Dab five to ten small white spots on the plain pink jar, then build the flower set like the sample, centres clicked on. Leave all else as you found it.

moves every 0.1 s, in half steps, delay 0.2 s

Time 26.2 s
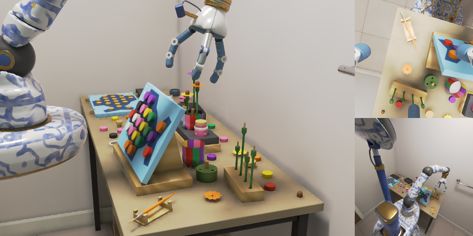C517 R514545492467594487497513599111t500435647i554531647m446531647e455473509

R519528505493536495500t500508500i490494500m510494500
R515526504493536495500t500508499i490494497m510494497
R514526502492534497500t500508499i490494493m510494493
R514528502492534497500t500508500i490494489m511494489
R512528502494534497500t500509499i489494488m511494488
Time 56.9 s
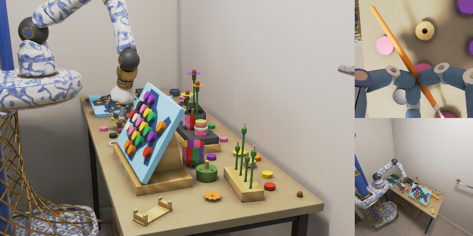C517 R446618629478595523594528478004t500493632i512508632m493503632e434491652

R518506516500520500500
R524508513500526500500
R526508515500530500500
R522506513500526500500
R515504508502516500500
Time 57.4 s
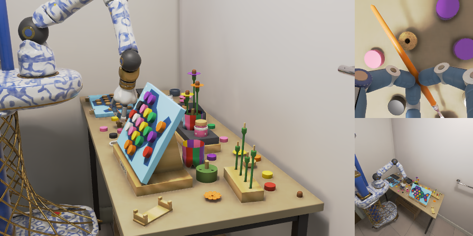C517 R450619634482595527589528463004t500493632i512508632m493503632e434492653

R508502503502508500500
hold
R500500500
R500500500500500498500
hold
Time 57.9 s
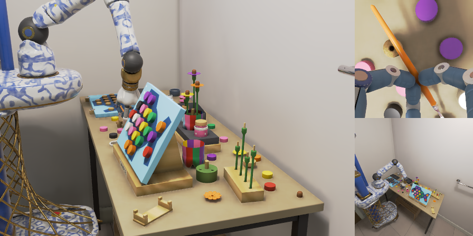C517 R453620635485594529584528453004t500493632i512508632m493503632e435493653

hold
R499498496
R501498490
R502500488500500502500
R503500492
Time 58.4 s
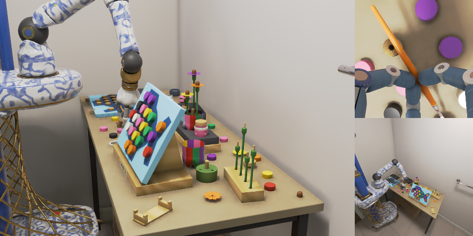C517 R453620635485595529584527453004t500493632i512508632m493503632e435493653

R503498504500502500500
R502498514500506500500
R512496514500512500500
R521494509498520500500
R529492506500528500500
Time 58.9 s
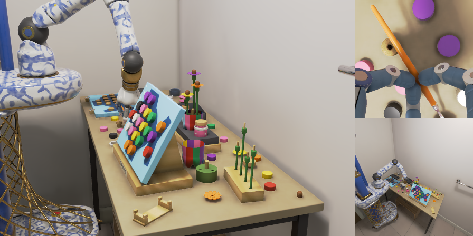C517 R455620636486594530582528449004t500493632i512508632m493503632e435493653

R529490506500530500500e501500508
R523492505500524500500e501500510
R517494504500516500500
R510498501
R504500499502502498500
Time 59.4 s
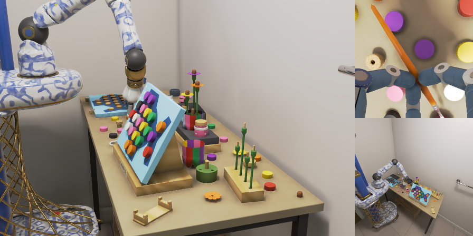C517 R462618637493594532568528432004t500493632i512508632m493503632e436493655

hold
R498498500500500500500
hold
R500500500
hold
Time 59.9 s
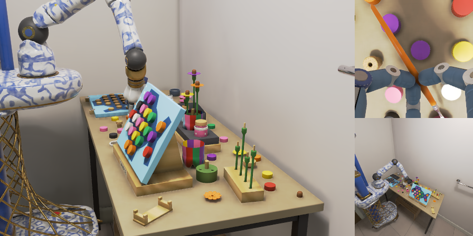C517 R462618637493594532568528432004t500493632i512508632m493503632e435493654

R499500494
R497500490
R494500489
hold
R501498504
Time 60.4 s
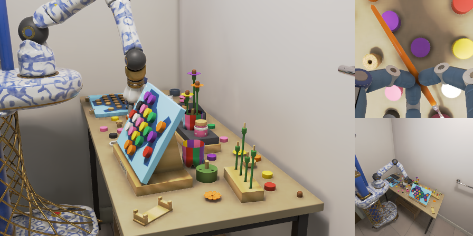C517 R462618636493594532568528432004t500493632i512508632m493503632e436493654

R506498513
R506500513
R503500506
hold
hold
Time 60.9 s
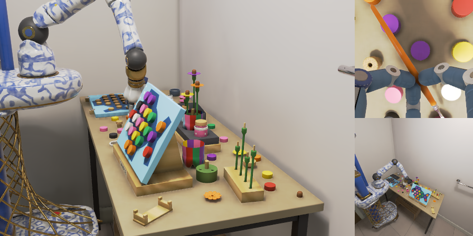C517 R462618637493594532568528432004t500493632i512508632m493503632e436493654

R498476500
R498448498
R495422493498504502500
R488410486499508506500
R476414471497514510500i493495495m507497495
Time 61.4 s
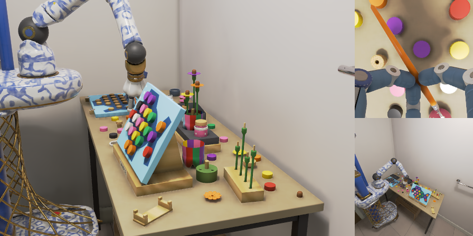C517 R462608636494595532567528431004t500493632i512508632m493503632e431486656

R464424457496520515500t500505497i492495495
R454452448495524519500t500506496i492494494m508497494e486486502
R452482442493526521500
R451496440491528523500
R447500439491530523500t500504497i493495496m507497496
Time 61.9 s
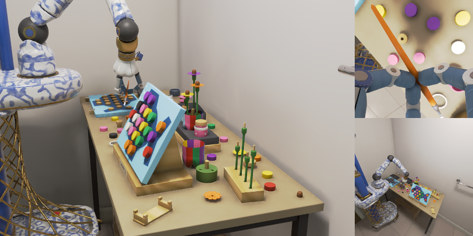C517 R451592625487595529548532418003t500493632i512508632m493503632e424479657

R447500439491530521500i494496496m506498496
R449500440489528520500
R451500440489528520500
R449502438489528520500
R449502440486528518500
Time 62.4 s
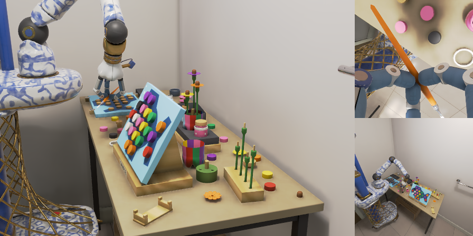C517 R438591610478594526520531407003t500493632i512508632m493503632e427482653

R452500444486526518500
R461498455490520516500e516524486
R473500467493514511500e513520490
R486500484495508505500
hold
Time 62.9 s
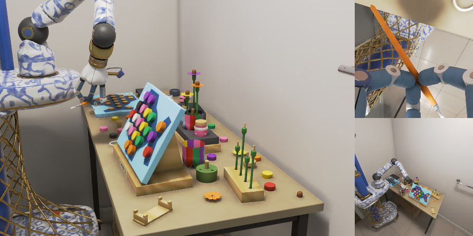C517 R425592594468592524492522403003t500493632i512508632m493503632e431489646

R500500500
hold
hold
B500497500
B499492500
